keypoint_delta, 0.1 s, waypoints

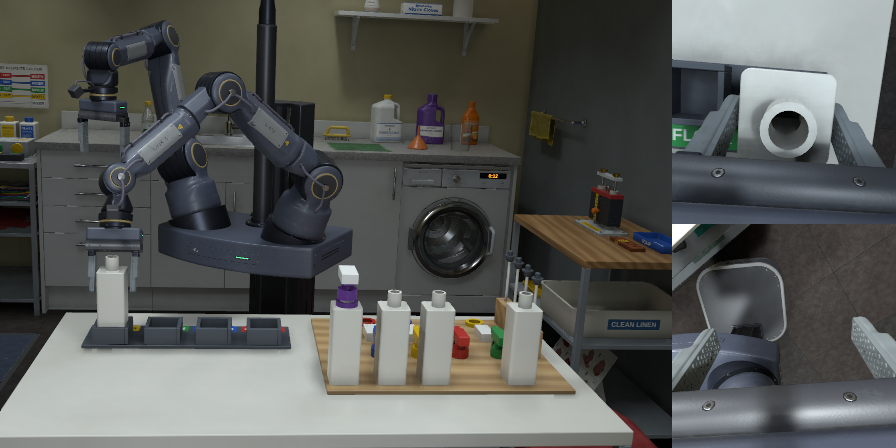R -553 279 1951, 0 100 0, -91 0 41, 110. L -440 513 1598, 4 94 -35, -99 1 -10, 71. Base. Camera 635, 1 22 98, 100 -5 0

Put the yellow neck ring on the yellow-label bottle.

R500500500500500500500500500 L500489504497499501497501501 B500500500
